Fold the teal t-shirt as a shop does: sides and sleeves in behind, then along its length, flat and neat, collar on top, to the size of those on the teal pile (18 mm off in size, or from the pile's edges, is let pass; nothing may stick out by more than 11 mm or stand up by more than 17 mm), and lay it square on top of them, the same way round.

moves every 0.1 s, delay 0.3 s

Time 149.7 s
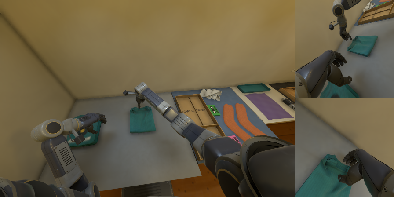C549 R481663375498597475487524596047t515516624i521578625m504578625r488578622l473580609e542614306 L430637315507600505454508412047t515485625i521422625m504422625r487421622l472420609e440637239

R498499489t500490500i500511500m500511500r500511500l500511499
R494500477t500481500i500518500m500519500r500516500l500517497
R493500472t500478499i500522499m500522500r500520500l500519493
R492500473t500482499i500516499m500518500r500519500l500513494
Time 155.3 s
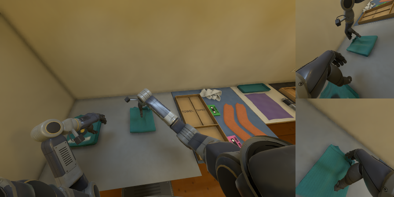C549 R490662358497597476487524596096t515488623i521606624m504606626r487607622l473603603e551625293 L430637315507600505454508412047t515485625i521422625m504422625r487421622l472420609e439637240

R512507493
R507509496
R503511498
R501513499
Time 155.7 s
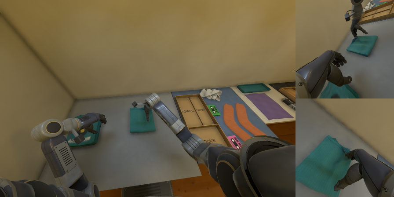C549 R498665353498597476487524596096t515488623i521606624m504606626r487607622l473603603e555630285 L430637315507600505454508412047t515485625i521422625m504422625r487421622l472420609e439637240

R500515499
R500516499
R500515499
R500511501
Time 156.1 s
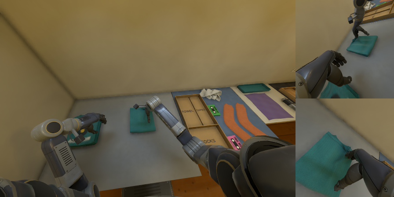C549 R499671353498597475487524596096t515488623i521606624m504606626r487607622l473603603e555631283 L430637315507600505454508412047t515485625i521422625m504422625r487421622l472420609e439637240

R500508503
R500505506
R500501507
R499499507
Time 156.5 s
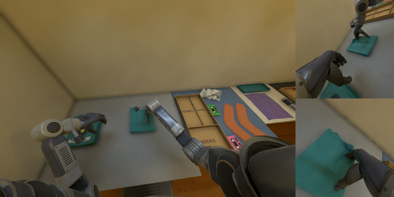C549 R499676353498597475487524596096t515488623i521606624m504606626r487607622l473603603e555631282 L430637315507600505454508412047t515485625i521422625m504422625r487421622l472420609e439637240

R499499507e501495510
R499498508
R500498509
R499498509
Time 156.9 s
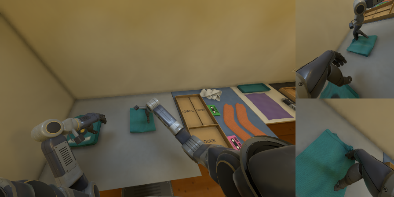C549 R498677357498597475487524596096t515488623i521606624m504606626r487607622l473603603e555630286 L430637315507600505454508412047t515485625i521422625m504422625r487421622l472420609e439637240

R499499509
R499500510
R499500510
R499500510
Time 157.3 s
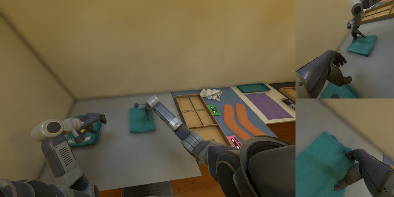C549 R498676361498597475487524596096t515488623i521606624m504606626r487607622l473603603e554628289 L430637315507600505454508412047t515485625i521422625m504422625r487421622l472420609e439637239

R499500511
R499501511
R499500510
R499499507
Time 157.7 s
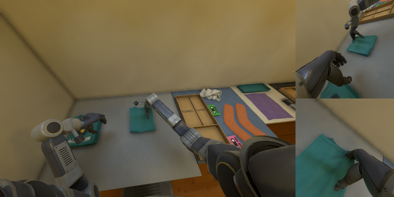C549 R497677366498597475487524596096t515488623i521606624m504606626r487607622l473603603e553625294 L430637315507600505454508412047t515485625i521422625m504422625r487421622l472420609e439637239

R500498506
R500497503502502500500
R500493500503504500500
R500489497503504500500
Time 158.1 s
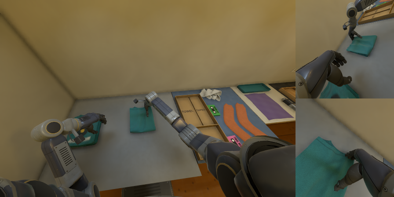C549 R497677370498597475487524596096t515488623i521606624m504606626r487607622l473603603e552623297 L430637315507600505454508412047t515485625i521422625m504422625r487421622l472420609e439637239

R500485497504504499500
R499480496504505499500
R498476494503505500500
R498472492503504500500
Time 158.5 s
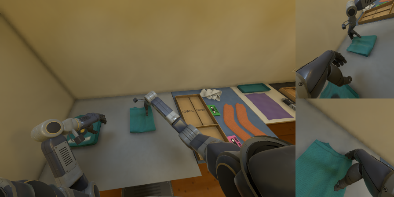C549 R496673370497598480493519598096t515488623i521606624m504606626r487607622l473603603e552624295 L430637315507600505454508412047t515485625i521422625m504422625r487421622l472420609e439637239

R498470491503504499500e502498502
R499479493502503499500
R500491497
hold
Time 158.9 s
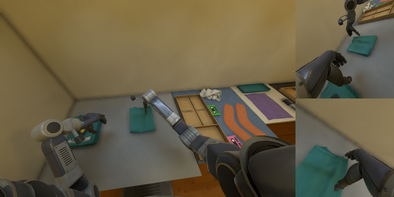C549 R495661368496599486500514599096t515488623i521606624m504606626r487607622l473603603e552624295 L430637315507600505454508412047t515485625i521422625m504422625r487421622l472420609e439637239

R500500499
hold
hold
R508509508501497500500
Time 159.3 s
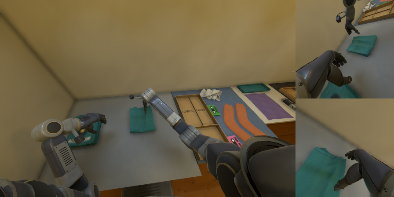C549 R495659367497599486501514599096t515488623i521606624m504606626r487607622l473603603e552624295 L430637315507600505454508412047t515485625i521422625m504422625r487421622l472420609e439637239

R515518517502495499500
R517521519503494499500
R514520516504494499500
R510519510503494499500
R507517506503494499500
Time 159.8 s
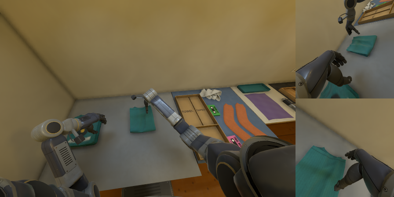C549 R499664372499599488496512599096t515488623i521606624m504606626r487607622l473603603e554624295 L430637315507600505454508412047t515485625i521422625m504422625r487421622l472420609e440637239

R503517503
R501517500501499500500
R500516499
R500515499
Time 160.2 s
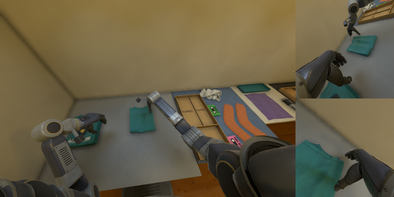C549 R503673377501600492487508599096t515488623i521606624m504606626r487607622l473603603e555625293 L430637315507600505454508412047t515485625i521422625m504422625r487421622l472420609e439637239

R500511499
R501507498
R501503498
R501501496
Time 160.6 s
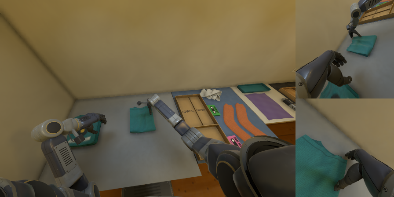C549 R503680377501600492487508599096t515488623i521606624m504606626r487607622l473603603e555626292 L430637315507600505454508412047t515485625i521422625m504422625r487421622l472420609e439637239

R501500494
R501499492
R501499492
R501499492
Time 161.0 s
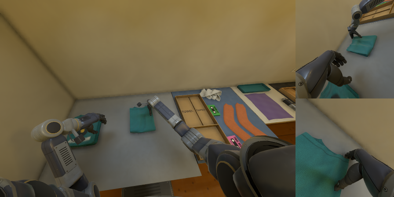C549 R503682376501600492487508599096t515488623i521606624m504606626r487607622l473603603e555627291 L430637315507600505454508412047t515485625i521422625m504422625r487421622l472420609e439637239

R501500493
R501499495
R501491498
R501483500
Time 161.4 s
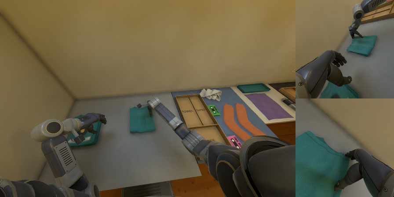C549 R503681373501600492487508599096t515488623i521606624m504606626r487607622l473603603e555628288 L430637315507600505454508412047t515485625i521422625m504422625r487421622l472420609e439637239

R500479501e504496507
R500479500
R500485499500505500500
R499492498501511500500
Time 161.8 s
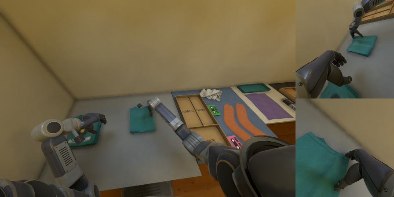C549 R504677373501600492487508599096t515488623i521606624m504606626r487607622l473603603e556628289 L430637315507600505454508412047t515485625i521422625m504422625r487421622l472420609e439637239

R497496497501513500500
R496497495501513499500
R495497494502512499500
R494497493502512500500
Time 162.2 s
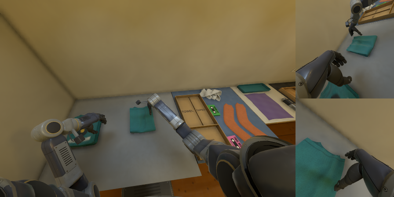C549 R503671372500600493498507600096t515488623i521606624m504606626r487607622l473603603e555627290 L430637315507600505454508412047t515485625i521422625m504422625r487421622l472420609e439637239

R493497492501513500500
R491497491501513499500
R490498490501513499500
R489498488501512500500
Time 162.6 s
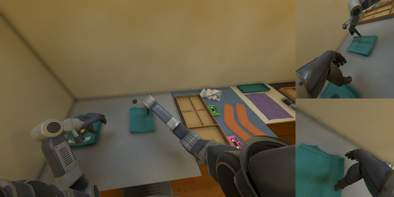C549 R501670370499600496517505598096t515488623i521606624m504606626r487607622l473603603e551627290 L430637315507600505454508412047t515485625i521422625m504422625r487421622l472420609e439637239

R488498487501512500500
R487498487501513499500
R486499486501513499500
R485499484501512500500
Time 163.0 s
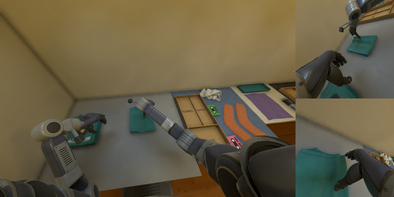C549 R496670366499600497536503593096t515488623i521606624m504606626r487607622l473603603e546627291 L430637315507600505454508412047t515485625i521422625m504422625r487421622l472420609e439637239

R484499483502512500500
R485499484502512500500
R491499489500507500500
hold
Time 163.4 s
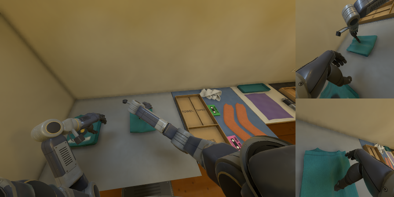C549 R489669359500600499554501584096t515488623i521606624m504606626r487607622l473603603e539625292 L430637315507600505454508412047t515485625i521422625m504422625r487421622l472420609e439637239

R501500499500500500500
R502500500
hold
Rt500497499i500504498m500502499
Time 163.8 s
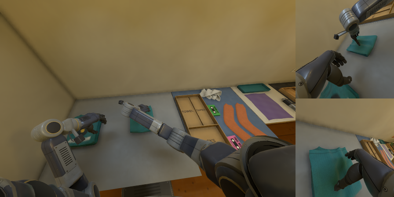C549 R486669356500600500561500579096t515488623i521606624m504606626r487607622l473603603e536624293 L430637315507600505454508412047t515485625i521422625m504422625r487421622l472420609e440637240

Rt500489495i500512494m500508495r500504497l499503498
Rt500482489i500520487m500515490r500512492l499508494
Rt500481487i500520486m500516489r500516489l498516487
Rt503486488i500513489m501515488r500516489l497518484
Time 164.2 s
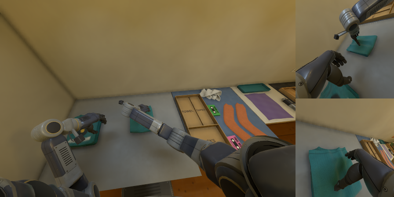C549 R486669356500600500561500579096t515487623i521607624m504608625r487607622l473603603e536624293 L430637315507600505454508412047t515485625i521422625m504422625r487421622l472420609e439637239

Ri500507493m501510492r500509493l498513488
Rt501497496m500506495r500507493
Rt497499498r500505496l500504496
R500501499t497500499l499504495
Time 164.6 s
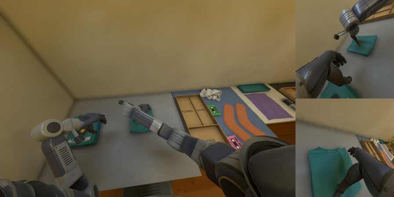C549 R486669356500600500561500579096t517465608i521628610m504627611r487625610l471618592e536624293 L430637315507600505454508412047t515485625i521422625m504422625r487421622l472420609e439637239

R500508499t499500500r500501499l499504495
R500516500
R500521500
R500523500501500499500
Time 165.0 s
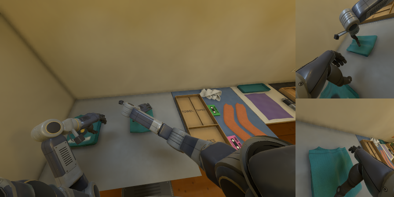C549 R486670356500600500561500579096t515464606i521630607m504631608r487631605l470623585e536625292 L430637315507600505454508412047t515485625i521422625m504422625r487421622l472420609e439637240

R501521500
R501517499
R501513499
R500510499
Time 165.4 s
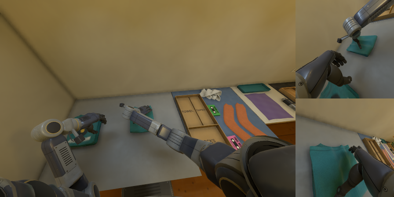C549 R485680356501600501561499579096t515464606i521630607m504631608r487631604l469625583e535625292 L430637315507600505454508412047t515485625i521422625m504422625r487421622l472420609e439637239

R500507499
R501505499
R501503500
R501502499
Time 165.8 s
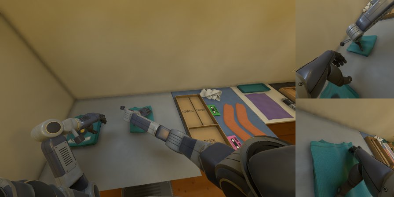C549 R485685357501600501561499579096t515464606i521630607m504631608r487631604l469625583e534625291 L430637315507600505454508412047t515485625i521422625m504422625r487421622l472420609e439637240

hold
hold
hold
R501501500
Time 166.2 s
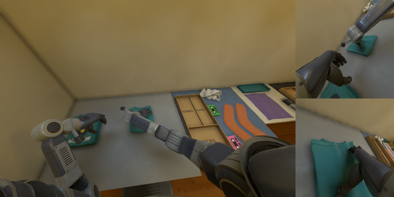C549 R485687357501600501561499579096t515463606i521630607m504631608r487631604l469625583e534625291 L430637315507600505454508412047t515485625i521422625m504422625r487421622l472420609e439637240

R501502499m501499501
R501501498501496500500t499500501e505501501
R501501497501492500500
R501501496500488500500i500499500
R501501495500485500500t498501500
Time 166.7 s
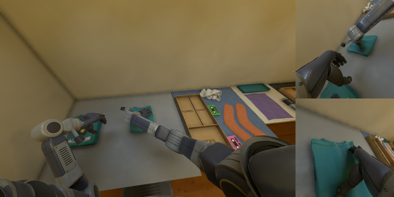C549 R486687357501600502559498581096t516463606i521630607m504631608r487631604l469625583e535625291 L430637315507600505454508412047t515485625i521422625m504422625r487421622l472420609e440637240

R502501494500483500500
R502501494500481500500
R501501494500481500500
R501501494500481500500
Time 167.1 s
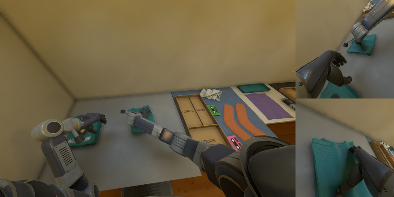C549 R486687355500600501541499591096t516463606i521630607m504630608r487631604l469625583e541628288 L430637315507600505454508412047t515485625i521422625m504422625r487421622l472420609e439637240

R502501494500481500500t498501500
R502501494501481500500i501500500
R501501494501481500500t498501501i501500501
R501501494500481500500t499501501
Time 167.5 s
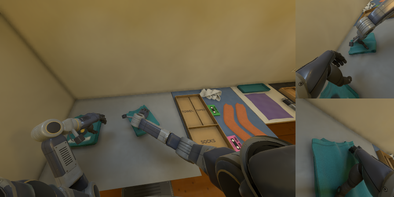C549 R486687353500600501515499599096t515463606i521630607m504630608r487631604l469625583e548632282 L430637315507600505454508412047t515485625i521422625m504422625r487421622l472420609e439637240

R501501494500481500500
R501501494500481500500t499501501
R501501495500483500500e510502493
R501501495501485500500
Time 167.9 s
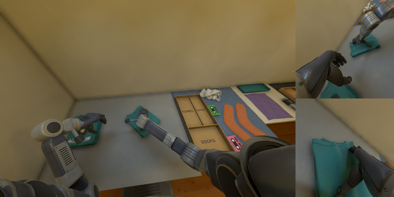C549 R486687351500600502487498599096t515464606i521630607m504630608r487631604l469625583e553634276 L430637315507600505454508412047t515485625i521422625m504422625r487421622l472420609e439637240

R502501496501488500500
R501501497500491500500m500499500
hold
Rt499501501
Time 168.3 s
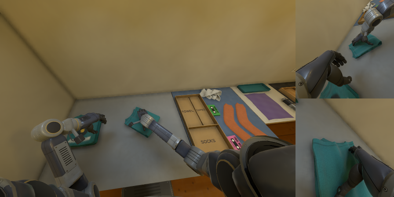C549 R486687350499600502466498594096t515464606i521630607m504630608r487631604l469625583e556634273 L430637315507600505454508412047t515485625i521422625m504422625r487421622l472420609e439637240

Ri500500499m501500500
hold
hold
Rt499501501
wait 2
R501501497500495500500
R502501496500491500500
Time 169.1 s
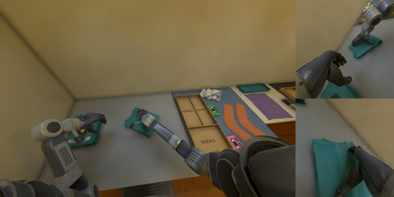C549 R486687350499600502462498593096t515464606i521630606m504630608r487631604l469625583e556634273 L430637315507600505454508412047t515485625i521422625m504422625r487421622l472420609e439637240

R502501496500488500500
R501501495501485500500
R501501495501482500500m500501500
R501501495500481500500
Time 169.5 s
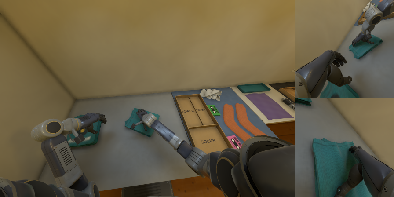C549 R487687349499600501453499588096t515464606i521630606m504630608r487631604l469625583e557634272 L430637315507600505454508412047t515485625i521422625m504422625r487421622l472420609e439637240

R502501495500481500500
R502501494500481500500
R502501494500481500500
R502501495500481500500m501499501e511494513
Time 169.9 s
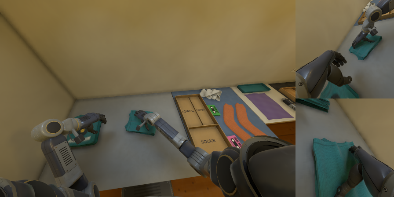C549 R487687347499600501431498572096t515464606i521630606m504631608r487631604l469625583e560634272 L430637315507600505454508412047t515485625i521422625m504422625r487421622l472420609e439637240

R502501495500481501500t498500500e511493515
R502501495500481501500
R501501494500481500500
R501501494500481500500
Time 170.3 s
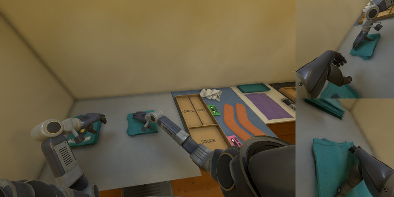C549 R487687345498600501414498551096t515464606i521630606m504631608r487631604l469625583e564632277 L430637315507600505454508412047t515485625i521422625m504422625r487421622l472420609e439637240

R501501494500480500500
R502501494500480500500
R502501494500481500500
R501501495500481500500
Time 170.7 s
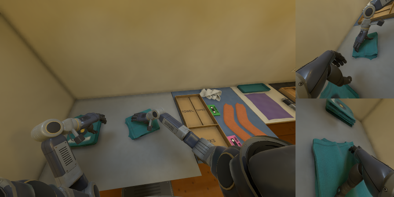C549 R487687343498600501403498525096t515463606i521630606m504630608r487631604l469625583e567629283 L430637315507600505454508412047t515485625i521422625m504422625r487421622l472420609e439637240

R501501495500481500500
R502501494500481500500
R501501494499481500500t499501501m501499500
R501501494499480500500
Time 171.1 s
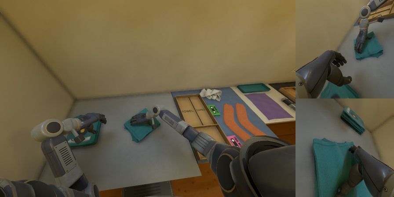C549 R487687341499600501400499497096t515463606i521630606m504630608r487631604l469625583e566626289 L430637315507600505454508412047t515485625i521422625m504422625r487421622l472420609e439637240

R501501495500480500500e494489518
R501501495500481500500m501500500e493489517
R501501494500481500500e490490515
R501501494500481500500e488490514
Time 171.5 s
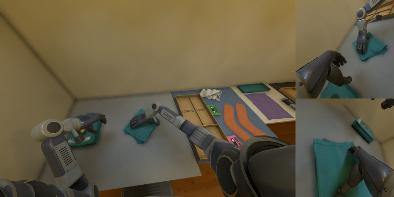C549 R488687339499600500405499470096t515464606i521630606m504630608r487631604l469625583e564622296 L430637315507600505454508412047t515485625i521422625m504422625r487421622l472420609e439637240

R501501494500481500500t498501500e487490514
R501501494499481500500e486491514
R501501495499481500500e485491513
R501500495500482500500e486492511
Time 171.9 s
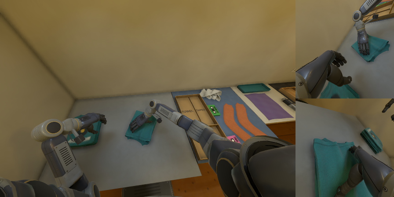C549 R488687337499600500417499445096t515463606i521630606m504630608r487631604l469625583e560618302 L430637315507600505454508412047t515485625i521422625m504422625r487421622l472420609e439637239

R501500495500485500500e488493508
R501501496500487500500e489493507
R501501496500490500500t500501502
R501500497500494500500
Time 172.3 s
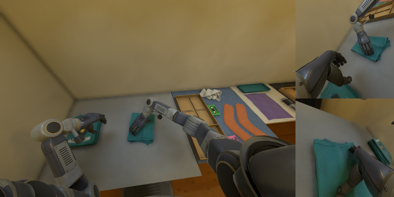C549 R488687335499600499433498426096t514463605i521630606m504630608r487631604l469625583e555615306 L430637315507600505454508412047t515485625i521422625m504422625r487421622l472420609e439637240

hold
R501501498500498500500t499502501
hold
Rm500500501
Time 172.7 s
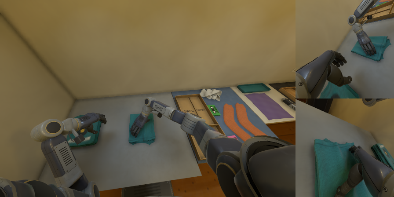C549 R488687334499600499439498420096t516463606i521630606m504630608r487631604l469625583e553613308 L430637315507600505454508412047t515485625i521422625m504422625r487421622l472420609e439637240

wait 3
Rt498501501
B499500500
Rm501500500 B498500500
B496500500
B494500500
